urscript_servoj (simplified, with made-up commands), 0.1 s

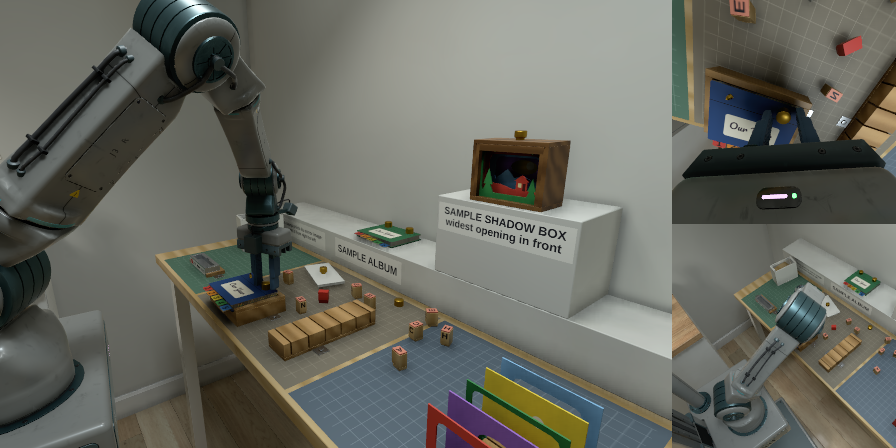R joints 21 41 55 115 -45 48 -150, 480 164 63, -1 1 -100, 49 -87 -1, 34. Torso joints 474. Base. Camera 198 -605 408, 50 83 -26, 86 -52 -2
servoj([0.3714, 0.7118, 0.9616, 2.0098, -0.7777, 0.8447, -2.6161])
rq_move(176)
set_torso([0.474])
set_base([0.000, 0.000, 0.0000])

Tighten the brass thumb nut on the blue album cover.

servoj([0.4189, 0.7550, 1.0326, 2.0141, -0.8447, 0.8762, -2.8963])
rq_move(255)
set_base([0.000, 0.000, -0.0001])
